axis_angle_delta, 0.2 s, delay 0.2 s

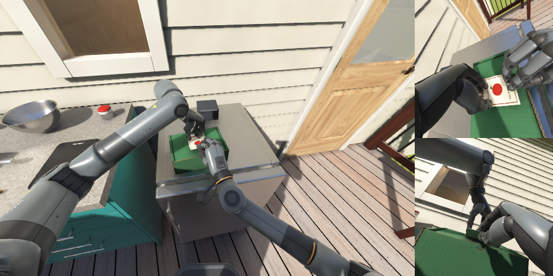R 510 17 115, 79 46 -42, 49 -5 87, 0, tips 16 39 123, 24 51 125, 6 54 124, -13 54 120. L 579 47 112, -11 14 -98, -61 77 18, 26, tips 17 -26 124, 25 -68 124, 6 -68 124, -15 -69 121. Base. Head -1 45. Camera 132 -2 541, 71 -1 -70, -2 -100 0

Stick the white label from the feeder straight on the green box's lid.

right position: 0.0 0.0 0.0; rotation: -0.09 0.25 0.96 0.2; thumb: 0.1 0.7 -0.2; index: -0.1 -0.6 -0.2; middle: 0.0 -0.1 0.0; ring: 0.0 0.0 0.0
left position: 0.0 0.0 -1.4; gripper: 2.6; thumb: 0.0 0.1 -0.1; index: 0.0 0.0 0.0; middle: 0.0 0.0 0.0; ring: 0.0 0.0 0.0
base: 0.0 0.0 0.0
